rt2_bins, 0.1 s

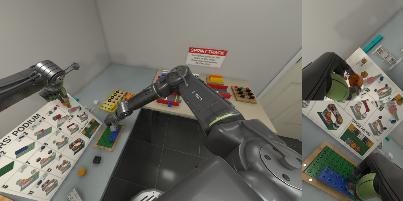R 533 -29 829, -1 -2 -100, 69 72 -2, 0, tips 15 38 123, 17 53 124, 7 44 73, -10 40 64, -21 39 58. L 661 137 1040, 0 0 -100, -81 -58 0, 13, tips 14 -29 124, 15 -69 125, 6 -45 62, -10 -43 56, -22 -42 51. Base. Camera 99 -40 1439, 62 -36 -70, -50 -87 0

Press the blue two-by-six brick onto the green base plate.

0 128 127 128 128 128 128 255 127 124 129 127 132 130 128 128 130 128 128 129 128 128 129 127 127 129 128 128 128 255 128 128 128 128 128 128 128 128 128 128 128 128 128 128 128 128 128 128
